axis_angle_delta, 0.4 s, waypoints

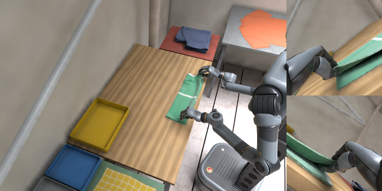R 548 -205 52, 81 23 -54, 49 22 84, 0, tips 17 37 125, 24 53 126, 6 53 125, -13 48 121. L 429 214 55, 55 13 -83, -80 -19 -56, 1, tips 17 -32 124, 24 -49 124, 6 -50 126, -13 -48 121. Base. Camera 77 1040 1234, 42 -51 -75, -77 -64 0

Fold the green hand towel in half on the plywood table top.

right position: 0.2 0.0 0.7; rotation: 0.27 0.93 0.25 0.9; thumb: 0.4 3.2 -1.4; index: -0.1 -2.0 -0.9; middle: 0.0 -1.0 -0.5; ring: 0.0 0.1 0.0
left gripper: 0.0; thumb: 0.3 -2.9 -1.2; index: -0.1 1.6 -0.7; middle: 0.0 1.0 -0.5; ring: -0.1 0.0 0.0
base: 0.0 0.0 0.0
